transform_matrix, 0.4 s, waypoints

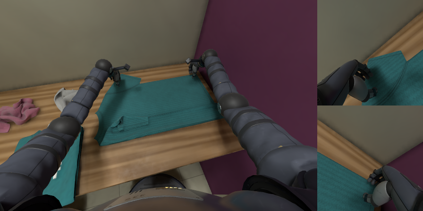R 767 -284 45, -1 0 -100, 100 7 -1, 32, tips 15 24 125, 21 71 125, 4 70 125, -13 70 122, -28 72 109. L 727 204 46, 0 0 -100, -100 -9 0, 31, tips 15 -23 124, 21 -70 125, 4 -70 126, -13 -70 121, -27 -72 109. Base. Head -5 54. Camera 123 -6 609, 58 -5 -81, -8 -100 0
right matrix: -0.074 0.997 -0.006 0.767 0.997 0.074 -0.001 -0.284 -0.001 -0.006 -1.000 0.045; gripper: 0.032; thumb: 0.015 0.024 0.125; index: 0.021 0.071 0.125; middle: 0.004 0.070 0.125; ring: -0.013 0.070 0.122; little: -0.028 0.072 0.109
left matrix: 0.092 -0.996 -0.004 0.727 -0.996 -0.092 0.002 0.204 -0.002 0.004 -1.000 0.046; gripper: 0.031; thumb: 0.015 -0.023 0.124; index: 0.021 -0.070 0.125; middle: 0.004 -0.070 0.126; ring: -0.013 -0.070 0.121; little: -0.027 -0.072 0.109
base: 0.000 0.000 0.000
head: -0.079 0.951

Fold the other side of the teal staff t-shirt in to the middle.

right matrix: -0.033 0.999 -0.002 0.774 0.999 0.033 -0.001 -0.286 -0.001 -0.002 -1.000 0.034; gripper: 0.018; thumb: 0.015 0.030 0.123; index: 0.021 0.067 0.125; middle: 0.004 0.069 0.125
left matrix: 0.017 -1.000 -0.003 0.762 -1.000 -0.017 0.001 0.198 -0.001 0.003 -1.000 0.037; gripper: 0.030; thumb: 0.015 -0.025 0.124; index: 0.021 -0.069 0.125; middle: 0.004 -0.069 0.125
base: 0.000 0.000 -0.001
